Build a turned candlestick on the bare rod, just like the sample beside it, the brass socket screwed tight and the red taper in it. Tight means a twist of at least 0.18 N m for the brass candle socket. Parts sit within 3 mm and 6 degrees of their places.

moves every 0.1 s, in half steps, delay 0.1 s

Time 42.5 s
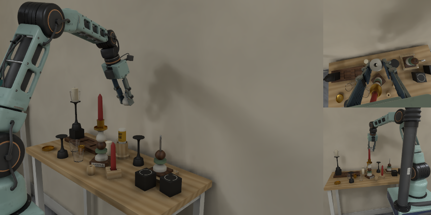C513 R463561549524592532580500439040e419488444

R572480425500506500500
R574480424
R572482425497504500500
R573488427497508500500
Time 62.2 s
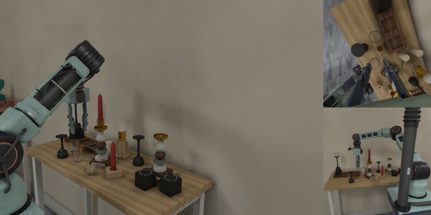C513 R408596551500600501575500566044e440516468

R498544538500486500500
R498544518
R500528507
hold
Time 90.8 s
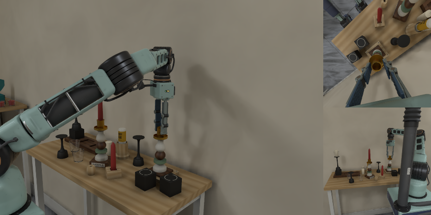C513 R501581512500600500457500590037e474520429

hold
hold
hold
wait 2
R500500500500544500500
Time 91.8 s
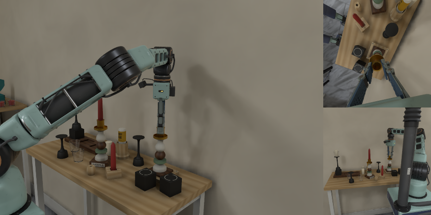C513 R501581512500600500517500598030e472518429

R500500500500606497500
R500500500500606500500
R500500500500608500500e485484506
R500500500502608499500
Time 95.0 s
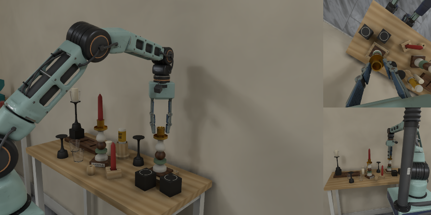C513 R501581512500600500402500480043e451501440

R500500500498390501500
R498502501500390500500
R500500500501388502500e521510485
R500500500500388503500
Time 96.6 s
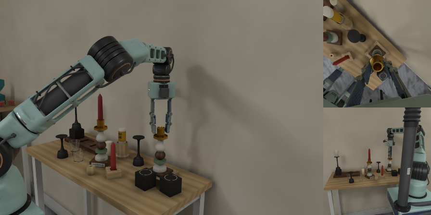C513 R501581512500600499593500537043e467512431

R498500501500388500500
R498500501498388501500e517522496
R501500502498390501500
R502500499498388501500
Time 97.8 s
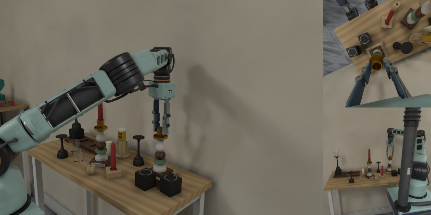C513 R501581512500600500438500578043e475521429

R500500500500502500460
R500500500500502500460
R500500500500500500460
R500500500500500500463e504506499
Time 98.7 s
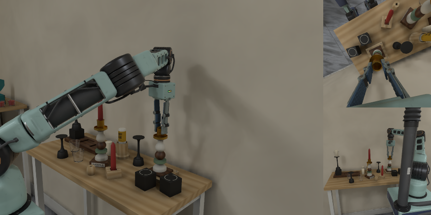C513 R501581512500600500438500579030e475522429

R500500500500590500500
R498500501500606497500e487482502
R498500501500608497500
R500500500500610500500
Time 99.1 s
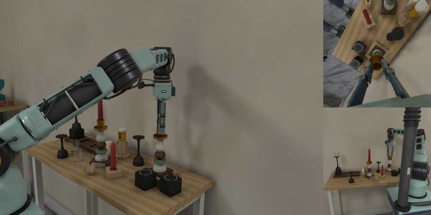C513 R501581512500600500496500600030e473519429

R500502500500610500500
R500502500499608498500e486484505
R498502501499608498500
R500502500499608498500
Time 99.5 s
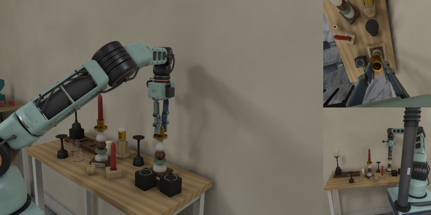C513 R501581512500600500569500572030e470515430

R500502500499610498500e483484507
R500502500499610498500
R500502500502608499500
R500502500500608497500
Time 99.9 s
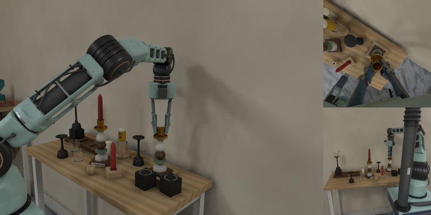C513 R501581512500600500600500499030e466511431

R501502502499610498500e484488509
R501502502499608498500
R500502500500608497500
R500502500500608497500
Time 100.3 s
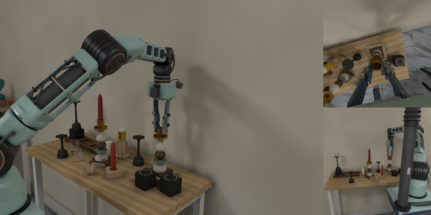C513 R501582512499600500568501427030e463508433

R500502500499610498500e482490510
R500502500499608498500
R500502500499608498500
R500500500499610498500
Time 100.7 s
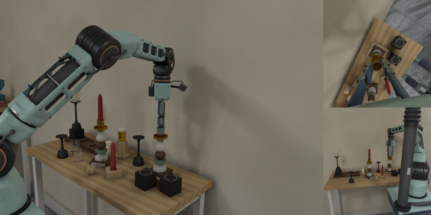C513 R501582512499600501494501400030e459505435

R500500500499608498500e485492513
R500500500499610498500
R500500500499604498500
R500500500499586498500
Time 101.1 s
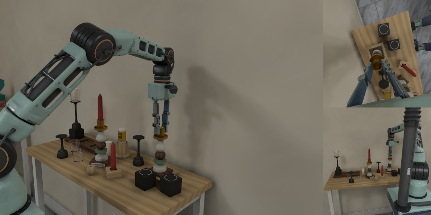C513 R501582512500600501424500435030e455502438

R500500500499566498500
R499500498500544500500
R499500498500530500500
R499500498498520501500e504502499
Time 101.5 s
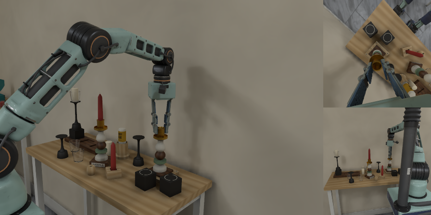C513 R501582512500600500404500473030e452501440

R500500500498512501500
hold
hold
R499500498500504500516
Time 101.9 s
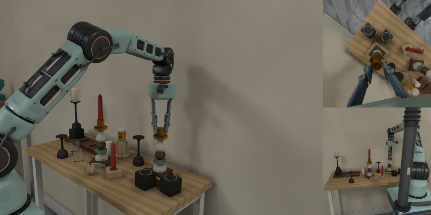C513 R501582512500600500402500479030e452501440

hold
hold
hold
hold
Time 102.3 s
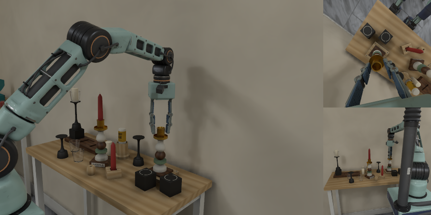C513 R501582512500600500402500481046e452501439

hold
R501500502500454500500
R501498502498408501500
R502498499498388501500
R500498500500388503500e521512485
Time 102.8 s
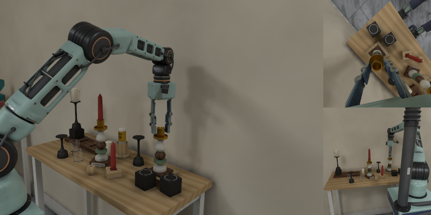C513 R501582512500600500413500450046e453502439

R499498498501390502500
R500494500501396502500
R492476499500434500500
R485460496500476500500
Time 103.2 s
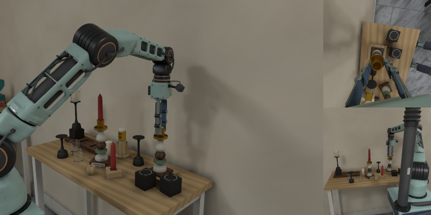C513 R501581512500600500477500403046e457503436

R477468494500484497500
R473488492501476494500
R464504491503470493500e480470465
R456510487504466492500e477468460
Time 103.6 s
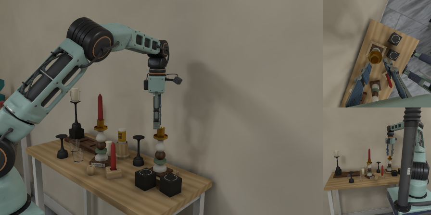C513 R496575511502600501496501400046e453499433

R454514486504466492500
R452514487504466492500
R452514487504468495500
R452514487504466495497
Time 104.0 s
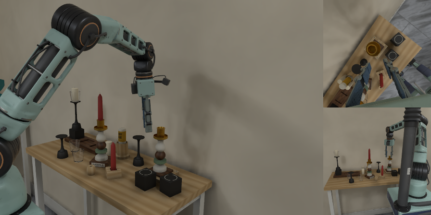C513 R486578508508600505522504402046e447492425

R452514487504466492500
R449514487504466492500
R451512486504466495500
R454514486504466495500
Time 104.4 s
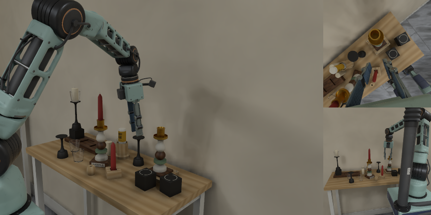C513 R476581506512599511546505411043e438486418

R452514487503468493500
R449514487503468493500e462484478
R451514486504466492500e461484476
R454514486505466494500e456484479
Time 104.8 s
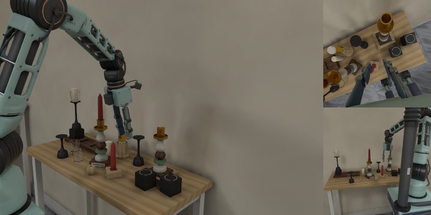C513 R465584503514598517567504426043e430482413

R456514489504466495500e457486484
R463514492503468493500e465492488
R467524494503472493500
R470534496502478496500
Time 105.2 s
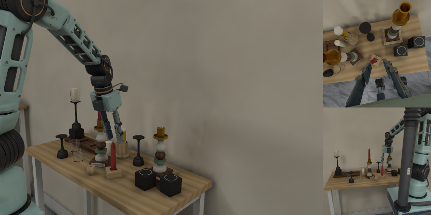C513 R456587500514596524583501445043e420479410

R483542504502488499500
R496542508
R499528508
hold
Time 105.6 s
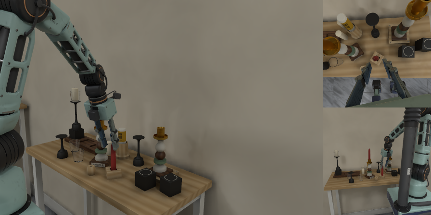C513 R452595501514595527589500453043e424480411

hold
hold
hold
R507520510
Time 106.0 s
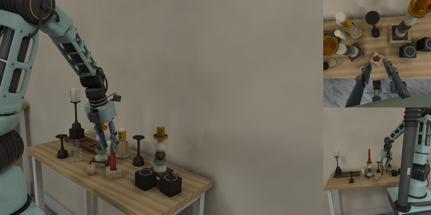C513 R452596501514595527588500453043e425480412

R512542521
R513554525
R509552520
R508540514
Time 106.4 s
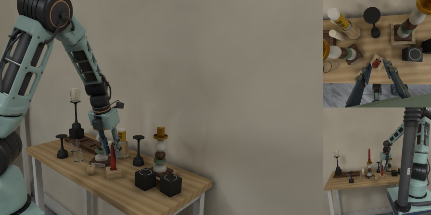C513 R454605505513596526588500453043e433483417

R504528509
R502514503
hold
hold
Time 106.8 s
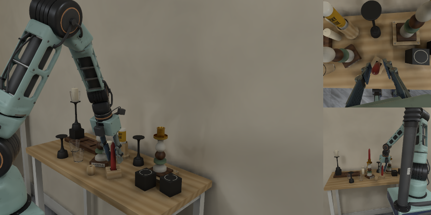C513 R455611507514596526588500453043e437486422

R500500500500500500460
R498500501500500500460
R500500500500500500460
R500500500500500500466
hold
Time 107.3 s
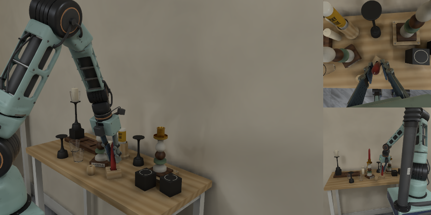C513 R455611507514596526588500453022e437486422

hold
hold
hold
R500472500
R502444499
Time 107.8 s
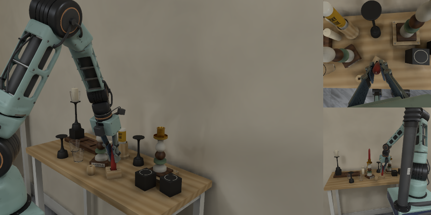C513 R455611507514596526588500453019e437486422

R508422497e474482460
R518416497500502500500e474484460
R540414494500506500500
R558418489500510500500
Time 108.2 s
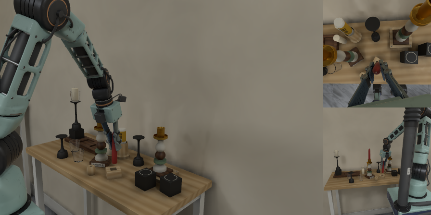C513 R457595506514595526588500453019e431482414

R570418485500512500500
R573418485500514500500
R574418490500514500500
R575422496499516498500
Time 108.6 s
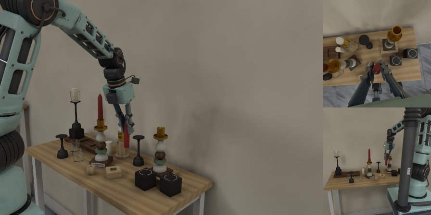C513 R470577503516595525584501445019e427481409

R578424504499516498500
R577428512500514500500
R571440521500510500500e556524517
R563452527499508498500e556526524
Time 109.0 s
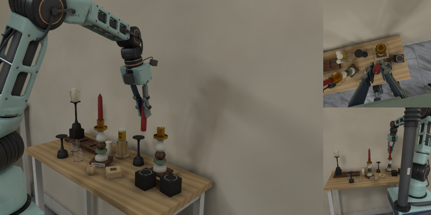C513 R487561504518596523577501437019e434483410

R552466529500508497500e545524529
R538476527500506497500
R527484520502504499500
R515490514
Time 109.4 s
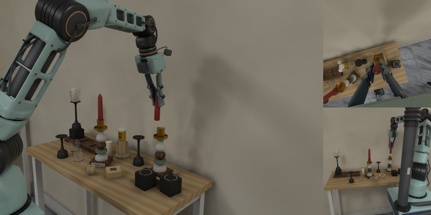C513 R498552509520596522574500433019e444488416

R507496507
hold
hold
R500498500
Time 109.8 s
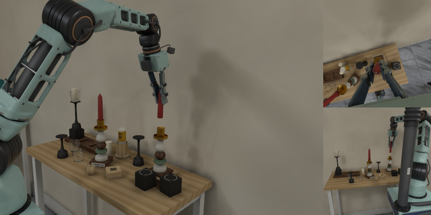C513 R500551511520596522573500432019e446490418

hold
hold
hold
R502522503499500498500
R506544505
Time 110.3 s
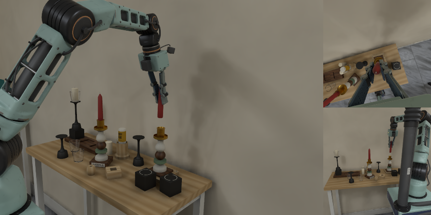C513 R500551511520595522573500432019e446490418

R506552505
R501546502
R498536501
R500528500
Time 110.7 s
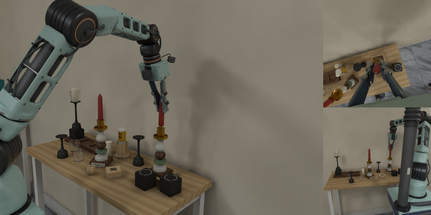C513 R501561512521596521573499432019e447491419

R502522499
R499522498
R500528500
R500528500
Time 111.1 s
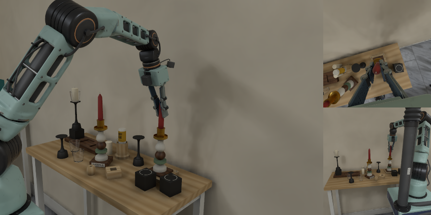C513 R501565512521595522573499432019e448491418

R500526500e512508499
R499524498
R499520498
hold
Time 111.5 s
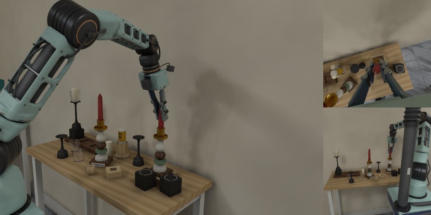C513 R501568512521595522573499432019e449491418

R502518499
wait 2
R502512499
R502506499498500501537
R500504497
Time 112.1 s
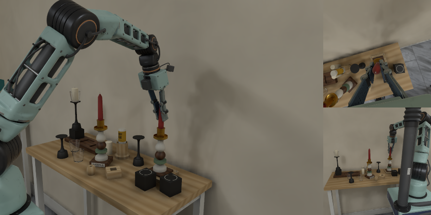C513 R501568512521595522573499432019e449492418

hold
R500498500
hold
hold
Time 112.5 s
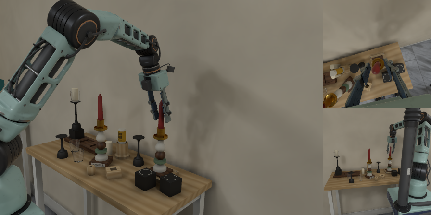C513 R501569512521595521573499432055e449492418

R499496498
R495478496
R490458490
R484436484
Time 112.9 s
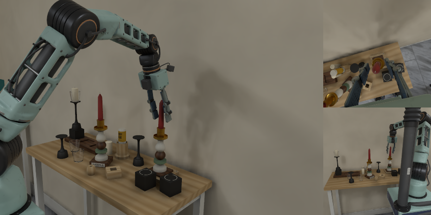C513 R501567512521595521573499432056e448491418

R481424479
R469424470
R461432459e450472471
R454442452498502501500
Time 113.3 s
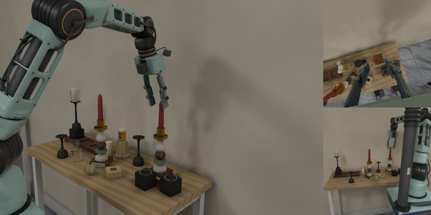C513 R497552507521595522573499432056e440486414

R455454451
R462466460
R472476471
R487488485
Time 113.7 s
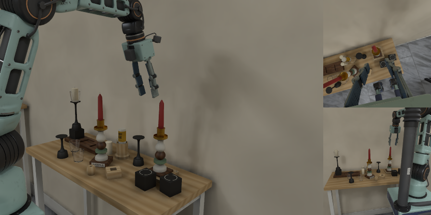C513 R487541497522595521573499432056e425480409

R497496495
hold
R500502500
hold
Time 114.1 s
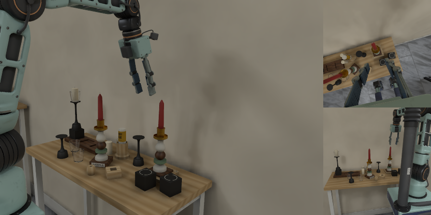C513 R486539495521595521573499432056e421479408

hold
hold
hold
hold
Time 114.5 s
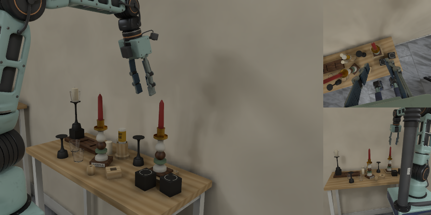C513 R485540495521595521573499432056e421479408

hold
hold
hold
hold
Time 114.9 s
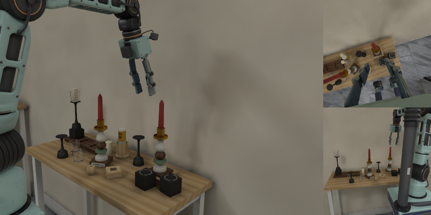C513 R485540495521595521573499432056e421479408

done
